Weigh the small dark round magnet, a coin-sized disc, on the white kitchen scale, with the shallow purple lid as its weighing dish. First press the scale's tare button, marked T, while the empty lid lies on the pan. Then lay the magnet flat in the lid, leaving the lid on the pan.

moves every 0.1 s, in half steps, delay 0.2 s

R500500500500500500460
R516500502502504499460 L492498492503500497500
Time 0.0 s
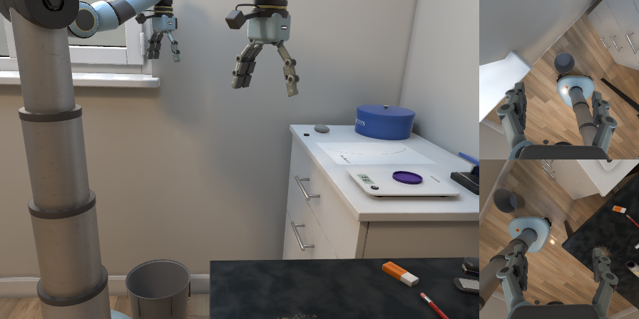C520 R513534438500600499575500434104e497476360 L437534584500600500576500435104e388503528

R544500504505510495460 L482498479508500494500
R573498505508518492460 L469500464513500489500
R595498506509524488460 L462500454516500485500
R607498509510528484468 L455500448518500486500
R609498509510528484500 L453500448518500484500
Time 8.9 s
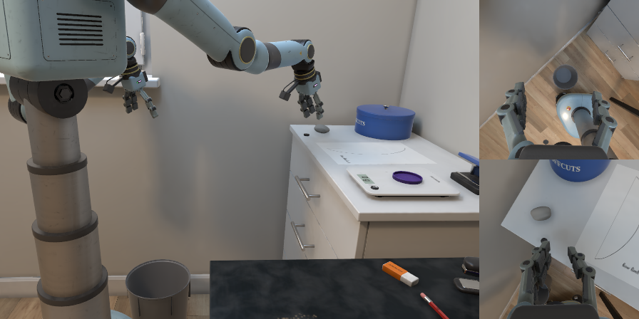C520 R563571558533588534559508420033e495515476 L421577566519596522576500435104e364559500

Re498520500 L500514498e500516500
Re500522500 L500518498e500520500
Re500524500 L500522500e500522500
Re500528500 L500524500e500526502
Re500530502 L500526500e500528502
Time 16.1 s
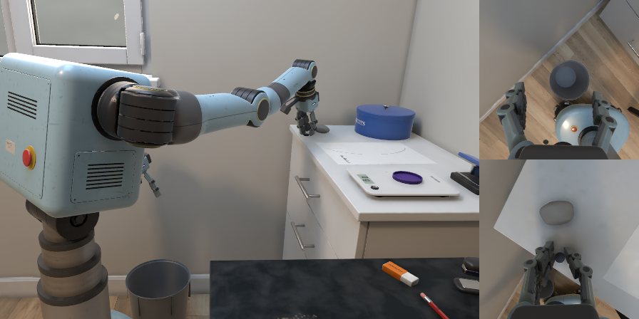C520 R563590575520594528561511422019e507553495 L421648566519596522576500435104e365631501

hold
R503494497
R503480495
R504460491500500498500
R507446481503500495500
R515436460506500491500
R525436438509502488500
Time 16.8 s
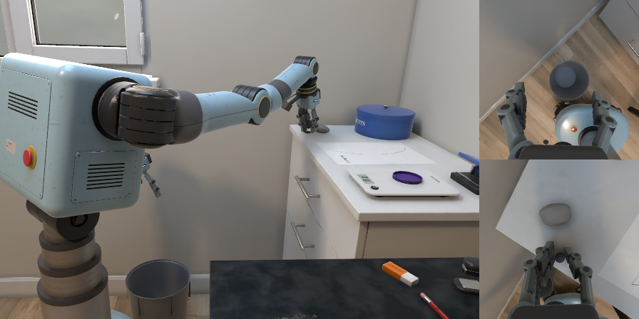C520 R564586574520594528561510422019e507551495 L421648566519596522576500435104e365631501

R534454418510502486500
R538478406509502488500
R540494400507504487500
R540498400507504489500
R540500400506502491500
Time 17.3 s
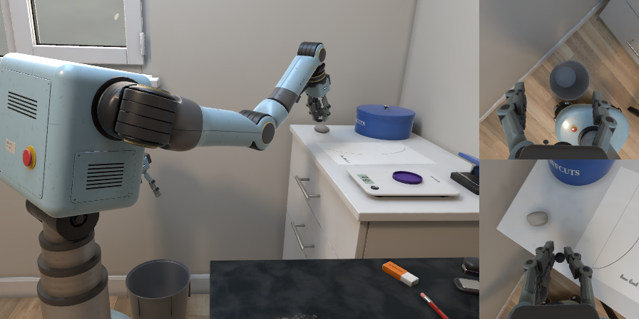C520 R571573557530589535561510422018e511569488 L421648566519596522576500435104e364631501

R540500399504502493500
R540502399501502494500
R540500399501502496500
R538500398500504500500
R538500398500504500500
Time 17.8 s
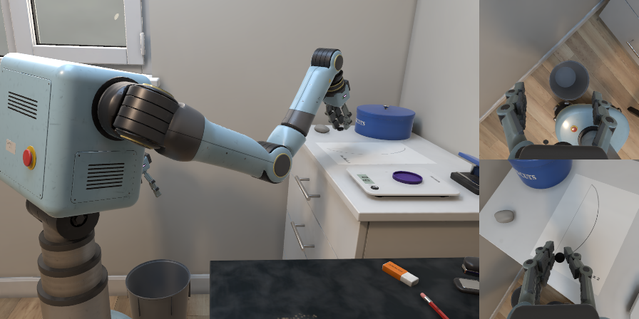C520 R581572530539583539560509421018e521582469 L421648566519596522576500435104e364631501

R538500400
R538500400500502502500
R538500400497502503500
R538500400497502505500
R538502400496504507500
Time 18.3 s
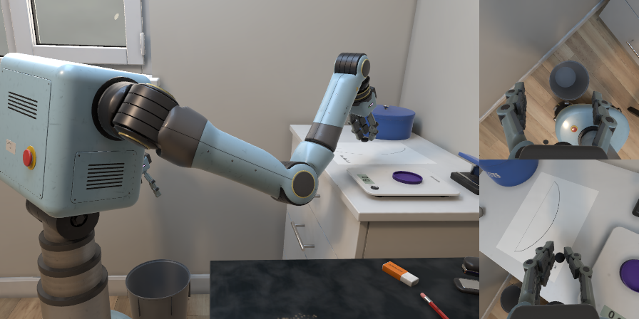C520 R592572503540583538558509419018e532584443 L421648566519596522576500435104e364631501

R536504400494504507500
R536510400493502511500
R535512403493502513500
R526512426493502511500
R515508454494502507500
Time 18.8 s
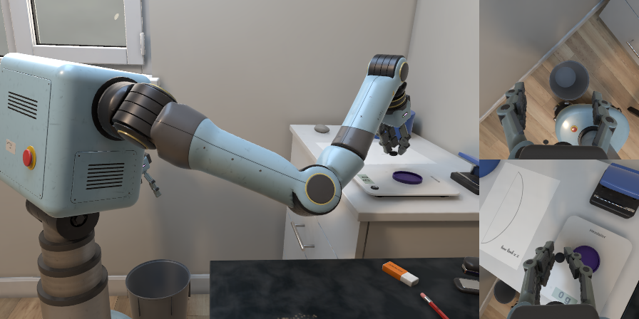C520 R602573476535587534556510417018e537577418 L421648566519596522576500435104e364631501

R507504479
R502500492
R500500498
hold
hold
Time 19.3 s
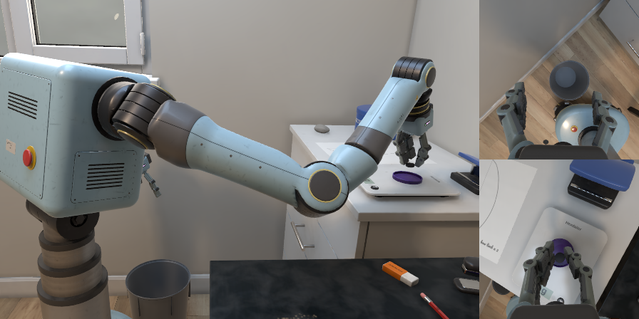C520 R606576464530590531554510417018e538573411 L421648566519596522576500435104e365631501

hold
hold
hold
R498498500
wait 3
R501512504
R502526509500500502500
R502534509
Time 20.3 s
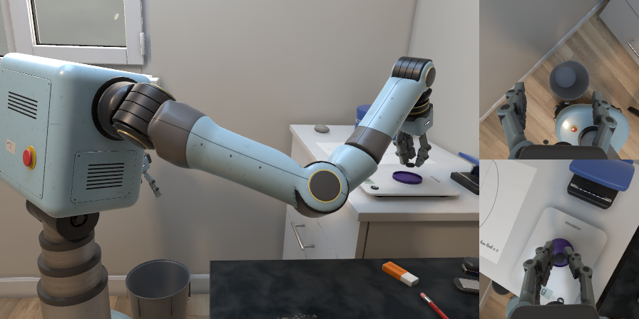C520 R606576464531590530554510416018e538573411 L421648566519596522576500435104e365631501

R501530504
R500518500
R499510498
hold
hold
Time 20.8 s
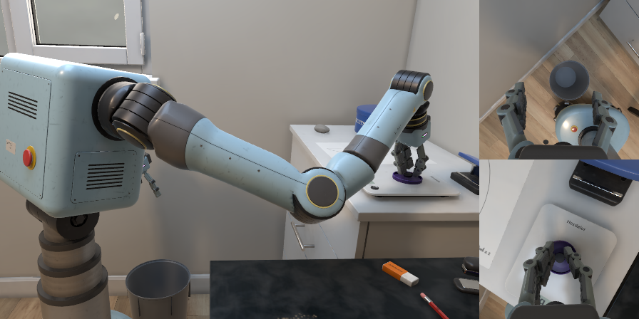C520 R606583466530591530554510416018e537576411 L421648566519596522576500435104e365631501

hold
R500500500500500500509
hold
hold
hold
R498490500
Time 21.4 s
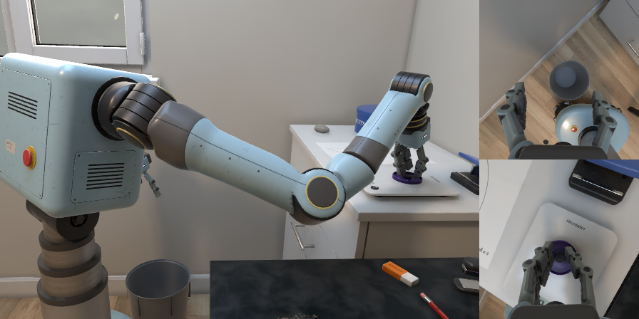C520 R606583466530591530554510416027e536576410 L421648566519596522576500435104e365631501

R498474500
R492452492
R478434478
R464426463
R452430452
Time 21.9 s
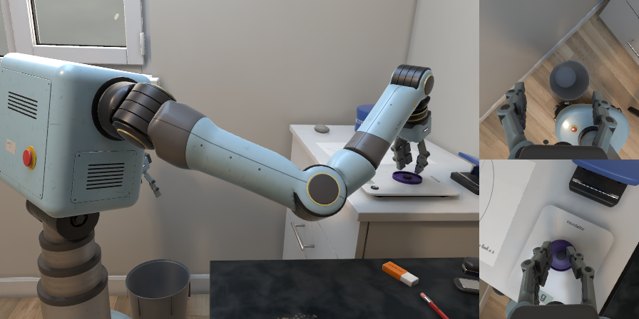C520 R606578465530591530554510416028e537574411 L421648566519596522576500435104e365631501

R454444452
R464460463
R476476478
hold
R497498497
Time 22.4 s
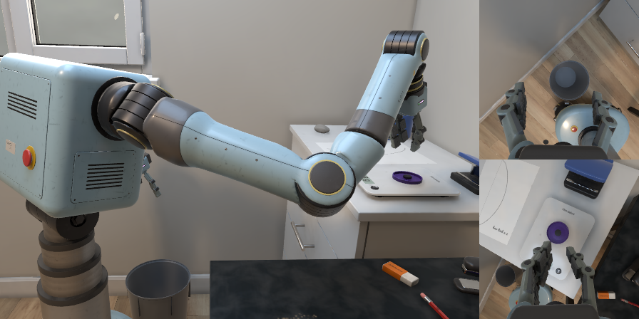C520 R595562455530590530554510416028e537565397 L421648566519596522576500435104e365631501

hold
hold
hold
hold
hold
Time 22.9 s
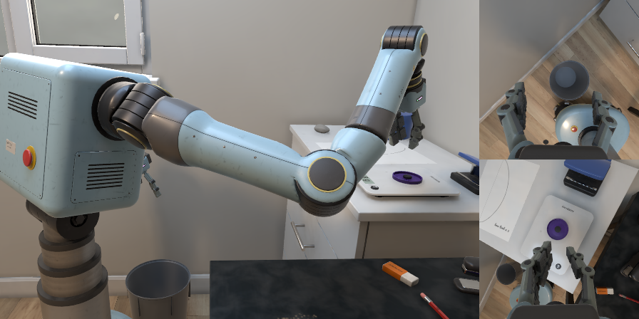C520 R594561453530591530554510416028e536563395 L421648566519596522576500435104e365631501

hold
hold
hold
hold
hold
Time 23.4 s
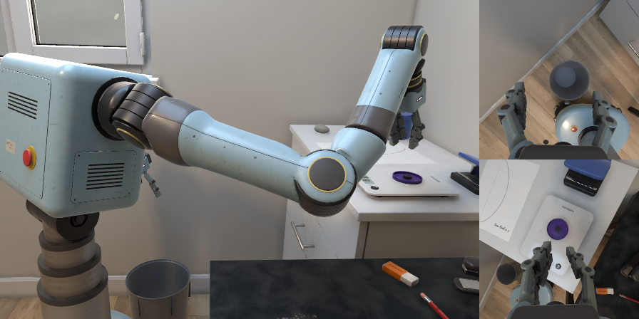C520 R594561453530591530554510416028e536563395 L421648566519596522576500435104e365631501

done
